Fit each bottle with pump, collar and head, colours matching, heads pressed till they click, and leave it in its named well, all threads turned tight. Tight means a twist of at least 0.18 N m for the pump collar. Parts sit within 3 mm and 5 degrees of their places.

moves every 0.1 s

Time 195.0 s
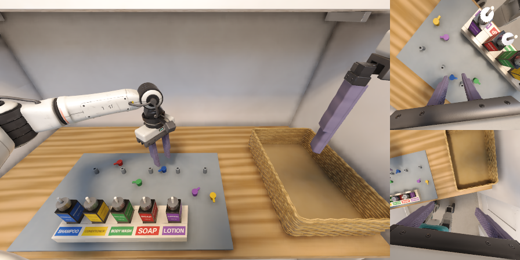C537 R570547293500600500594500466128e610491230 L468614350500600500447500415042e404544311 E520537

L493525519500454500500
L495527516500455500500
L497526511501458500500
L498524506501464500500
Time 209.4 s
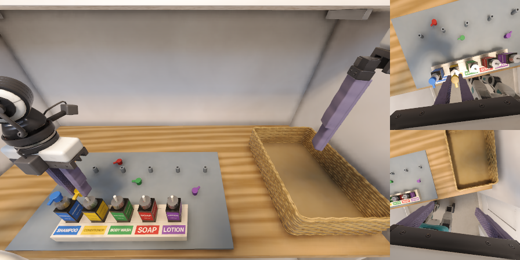C537 R570545293500600500594500466128e610490230 L424595305500600500600500492022e366538259 E520537

L500505500
hold
hold
hold
L500502501
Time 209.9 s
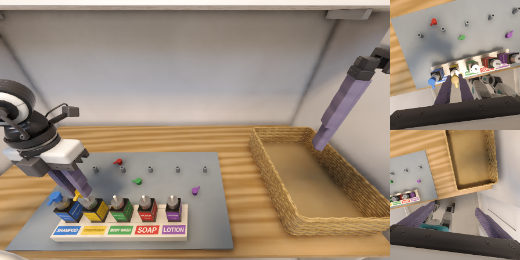C537 R570545293500600500594500466128e609490230 L424595305500600501600500492022e366538259 E520537

L500505501499501500500
L500507500
L500508500
L500508500
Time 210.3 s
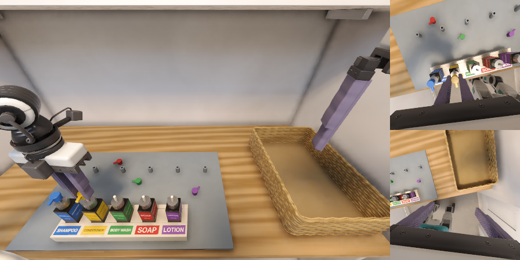C537 R570545293500600500594500466128e609490230 L424599306500600499600500491022e366538259 E520537

L500507500
L500504500
hold
hold
L499507500
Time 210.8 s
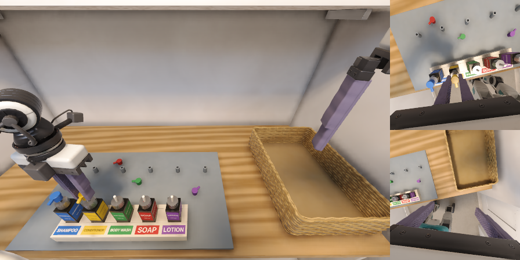C537 R570545293500600500594500466128e609490230 L424599306500600500600500491022e366538259 E520537

L499512500
L500514500
L500516500
L500515500
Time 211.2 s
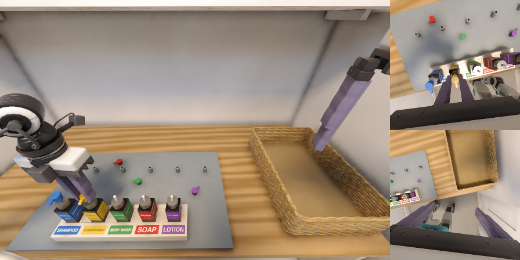C537 R570545293500600500594500466128e609490231 L424602306500600500600500491022e366537259 E520537

hold
hold
L500506499
L500501499499500500520
L500500500
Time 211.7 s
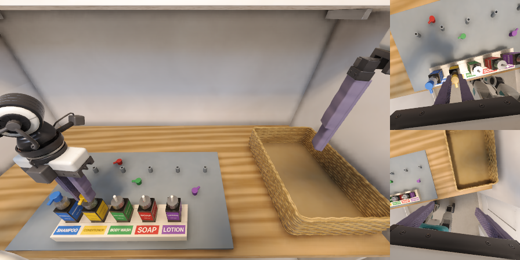C537 R570545293500600500594500466128e610490230 L424601306500600500600500491022e366537258 E520537

L500500500
hold
hold
hold
L500499500
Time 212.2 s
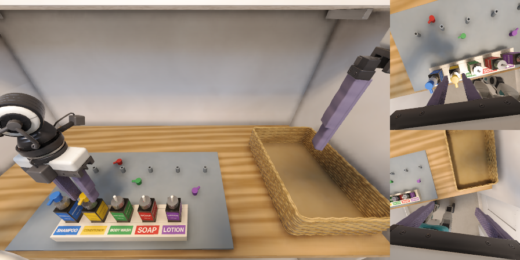C537 R570545293500600500594500466128e609490230 L424602306500600500600500491042e366537259 E520537

L500492500
L501485501500501500500
L504480507500508500500
L508480515500516500500
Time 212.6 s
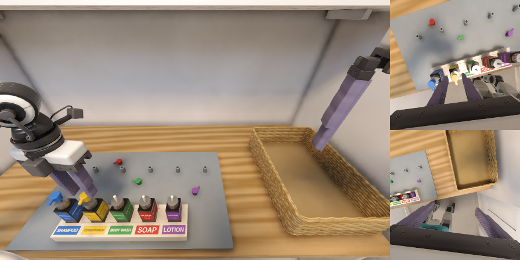C537 R570545293500600500594500466128e609490230 L425596307500600500599500486042e367538261 E520537

L514493526500522500500
L519508536500526500500
L520520539500528500500
L519527538500529500500
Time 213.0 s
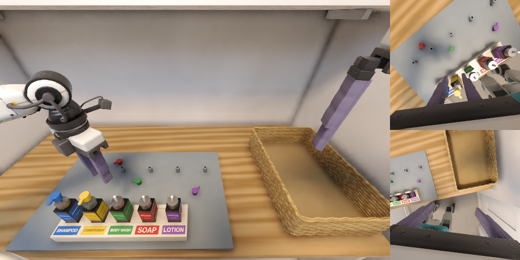C538 R570545293500600500594500466128e609490230 L432597321500600499587500451042e372539277 E520537

L518532535501529500500
L517535533501529499500
L515538530501529499500e517508524
L513540526501528500500e516507521
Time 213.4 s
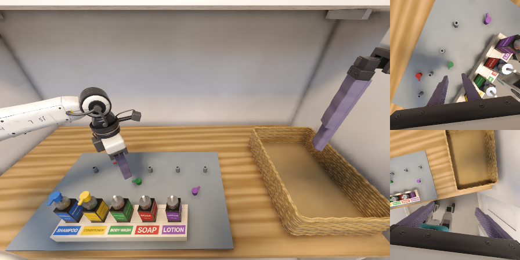C537 R570545293500600500594500466128e609490230 L440613335500600499557499418042e380543290 E520537

L509540519502526500500
L506537512501523500500
L502526506501514500500
L500513502
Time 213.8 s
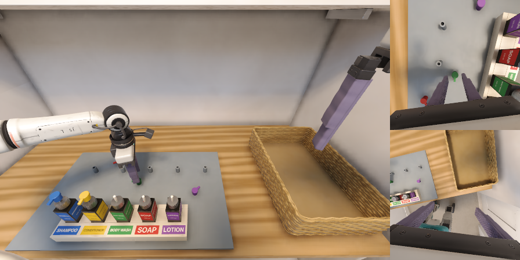C538 R570545293500600500594500466128e609490230 L443627341499600499528500404042e385547296 E520537

L500505500501500499500
hold
hold
hold
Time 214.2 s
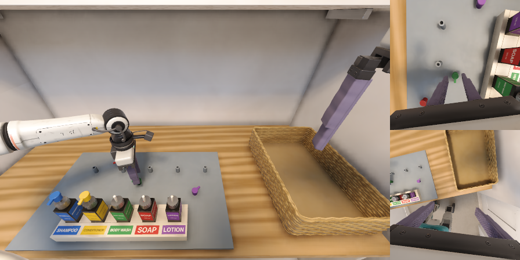C537 R570545293500600500594500466128e609490230 L443629341500600500528500404042e385547295 E520537

L500508500
L500516499
L500518499
L501514500
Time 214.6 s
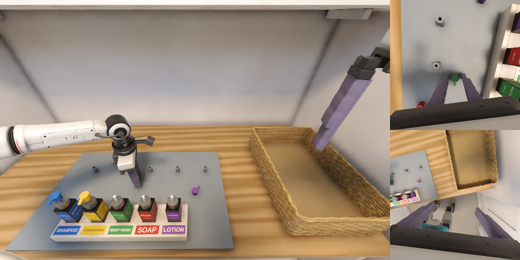C537 R570545293500600500594500466128e609490230 L443635341500600500528500404042e385549296 E520537

L500508500
hold
L500500500
L500500500500500500471
hold
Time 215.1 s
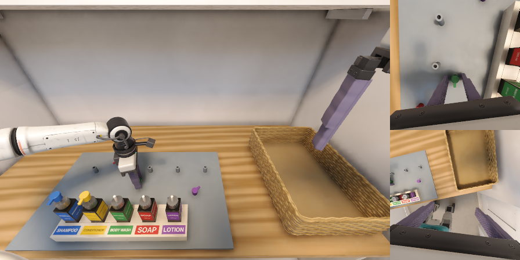C537 R570545293500600500594500466128e609490230 L443636341500600500528500404042e385550296 E520537

hold
hold
hold
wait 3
L500493500
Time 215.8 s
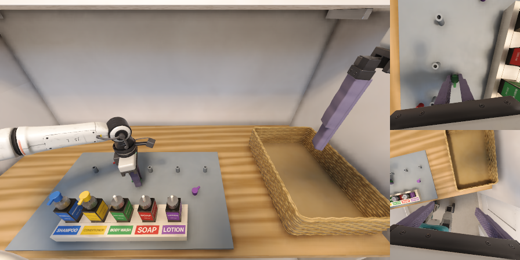C537 R570545293500600500594500466128e609490230 L443636341500600500528500404022e386550296 E520537

L500483500500498500500
L500470498500487500500
L500461495500475500500
L501456490499467500500
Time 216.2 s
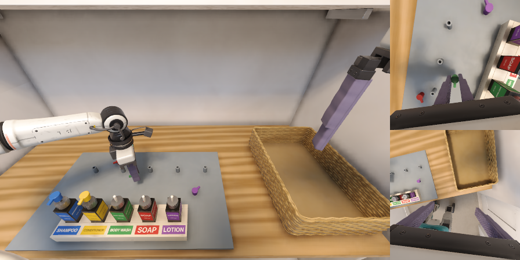C537 R570545293500600500594500466128e609490230 L443624340500600501546500411022e383546294 E520537

L501455484499465500500
L501457477499464501500
L501461471499464501500
L501466466499464500500
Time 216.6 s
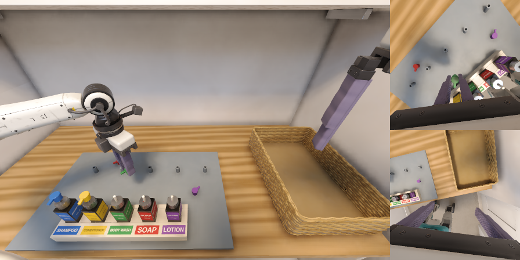C537 R570545293500600500594500466128e609490230 L443605330500600500586501448022e380542290 E520537

L502470462499464500500
L502476458499464500500
L502482457499466500500
L502491463499472500500
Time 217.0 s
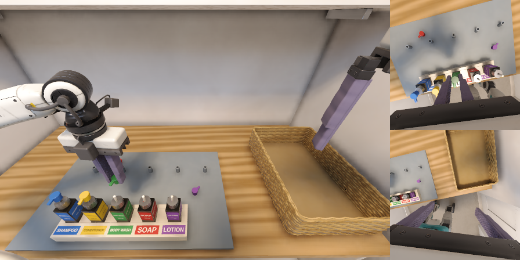C537 R570545293500600500594500466128e609490230 L444594313500600501600500499022e376539284 E520537

L501499472499479500500
L501504485499488500500
L501506496
L500505500
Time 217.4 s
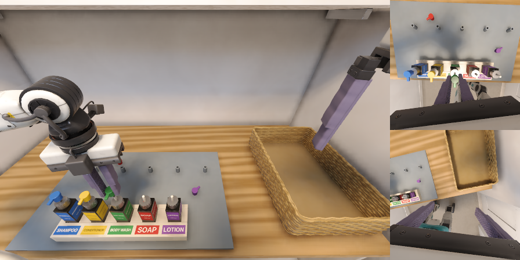C537 R570545293500600500594500466128e609490230 L444595305500600500598500519022e374539282 E520537

hold
hold
hold
L500503500500501499500
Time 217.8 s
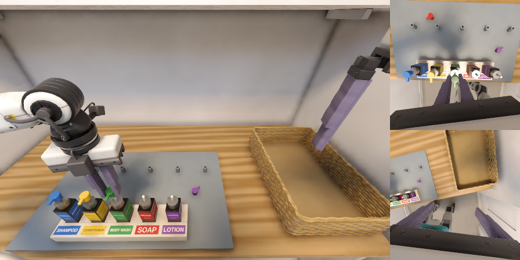C537 R570545293500600500594500466128e609490230 L444595305500600500598500519022e374539281 E520537

L500506501
L500507501500501500500
L500508501
L500508500
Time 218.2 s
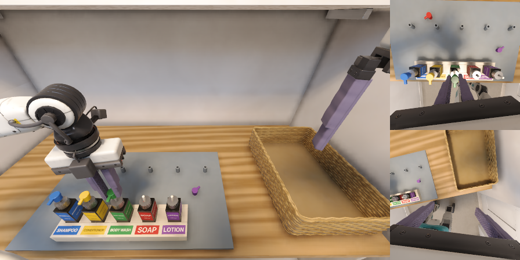C537 R570545293500600500594500466128e609490230 L444598306500600500598500518022e374540281 E520537

L500507500
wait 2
L500503500
hold
L500504500
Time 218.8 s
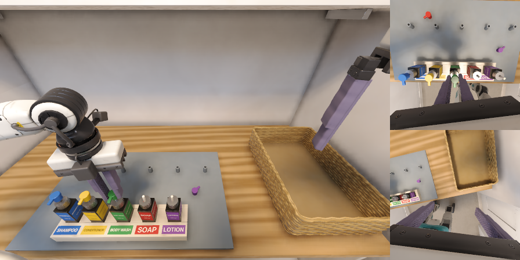C537 R570545293500600500594500466128e609490230 L444599306500600500598500518022e374540281 E520537

L500508500
L500512500
L500513499
L500516499
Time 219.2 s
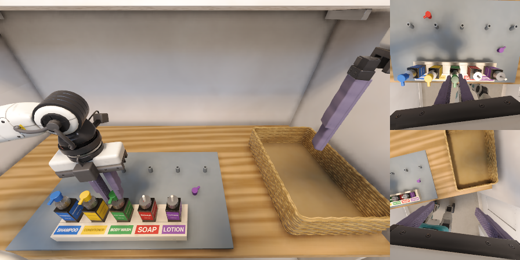C537 R570545293500600500594500466128e609490231 L444601306500600501598500518022e374540281 E520537

L500516499
hold
hold
L500506500
L500501499499500499520
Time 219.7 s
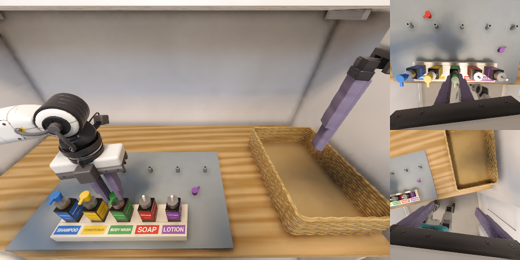C537 R570545293500600500594500466128e609490231 L444601306500600501598500518022e374540281 E520537

L500500499
hold
hold
hold
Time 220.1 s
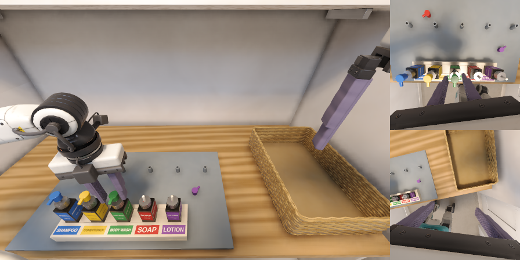C537 R570545293500600500594500466128e609490230 L444601306501600500598499518042e373540280 E520537

hold
L500499501
L500491501
L500483501
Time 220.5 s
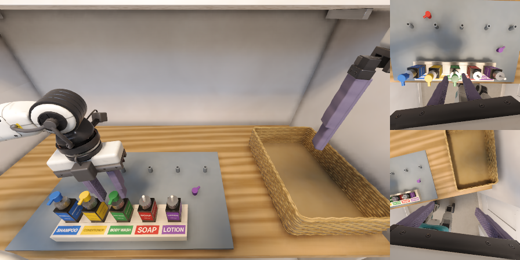C537 R570545293500600500594500466128e609490230 L444599306501600500598499518042e374540280 E520537

L498482503500502500500
L496485509500505501500
L489493523500511501500
L482502536499517500500
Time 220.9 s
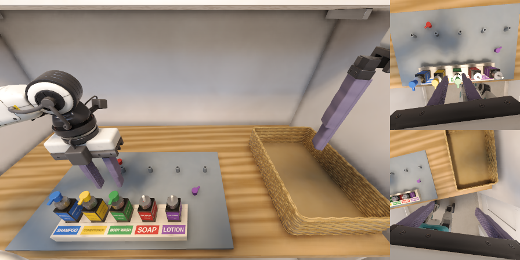C537 R570545293500600500594500466128e609490230 L441594313500600500600500506042e374539281 E520537

L477509543499520500500
L476512546501521500500
L476515546501522500500e503500506
L477517546501522500500e504500508
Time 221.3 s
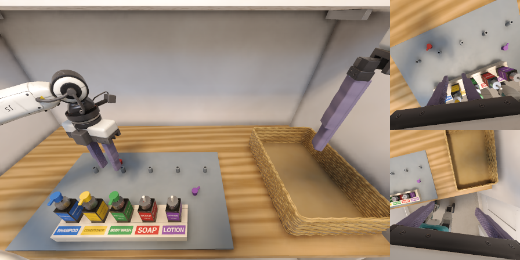C537 R570546293500600500594500466128e610490230 L430600333501600498596499474042e375541282 E520537

L477519546501522500500e506503511
L477520545501522500500e508504515
L478522544502522501500
L479525543502522501500
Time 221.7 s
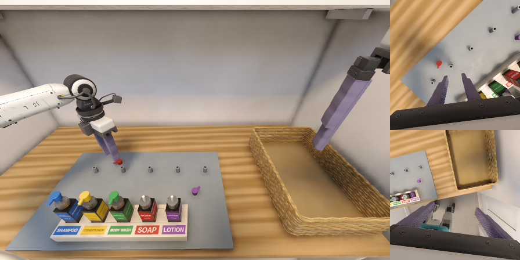C537 R570545293500600500594500466128e609490230 L421608352500600499582499443042e379542288 E520537

L480529540501522500500
L481533537501522500500
L486537529502520500500
L491537519502517501500
